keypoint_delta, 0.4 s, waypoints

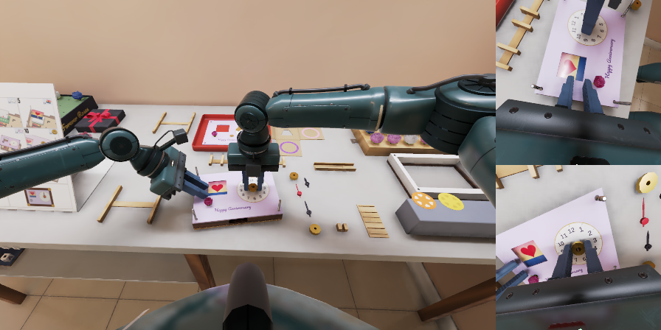R 13 411 352, 1 100 0, 100 -1 -2, 22. L -113 411 337, 64 77 8, 12 1 -99, 17. Base. Head 0 44. Camera 455, 0 69 72, 100 0 0

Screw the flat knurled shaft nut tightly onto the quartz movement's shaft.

R501501501528499514469500485 L501504500499501494498502503 B500500500
